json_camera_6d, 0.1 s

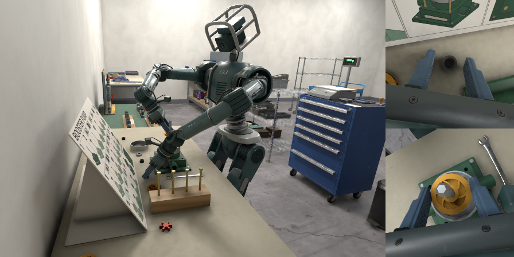R -106 12 1145, 56 78 27, 5 29 -96, 55. L -198 193 1058, -62 73 29, 10 -29 95, 42. Base. Camera 523, 4 -96 -29
{"right": {"position": [-0.106, 0.012, 1.145], "rotation": [0.829, -0.547, -0.120, 0.054, 0.291, -0.955], "gripper": 0.055}, "left": {"position": [-0.198, 0.193, 1.058], "rotation": [-0.780, -0.616, -0.108, 0.098, -0.291, 0.952], "gripper": 0.042}, "base": [0.000, 0.000, 0.000]}

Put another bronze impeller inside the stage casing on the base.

{"right": {"position": [-0.109, 0.052, 1.157], "rotation": [0.833, -0.540, -0.119, 0.052, 0.291, -0.955], "gripper": 0.045}, "left": {"position": [-0.201, 0.195, 1.060], "rotation": [-0.780, -0.616, -0.109, 0.097, -0.291, 0.952], "gripper": 0.042}, "base": [0.000, 0.000, 0.000]}
